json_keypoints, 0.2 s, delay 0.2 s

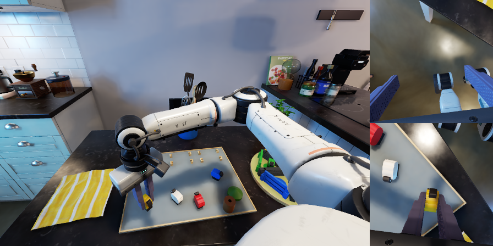R 421 -154 82, 1 0 -100, -11 99 0, 21. L 396 194 200, 0 0 -100, 0 -100 0, 128. Base. Head -42 31. Camera 137 -60 526, 64 -57 -51, -67 -74 0
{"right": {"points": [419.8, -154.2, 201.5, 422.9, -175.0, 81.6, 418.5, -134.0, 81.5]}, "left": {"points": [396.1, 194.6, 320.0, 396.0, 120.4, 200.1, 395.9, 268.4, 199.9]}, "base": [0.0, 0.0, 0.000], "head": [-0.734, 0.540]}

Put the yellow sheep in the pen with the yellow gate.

{"right": {"points": [391.2, -239.7, 221.3, 389.5, -249.5, 101.3, 393.6, -229.8, 101.4]}, "left": {"points": [395.9, 194.2, 320.2, 395.9, 120.1, 200.3, 395.8, 268.1, 200.1]}}
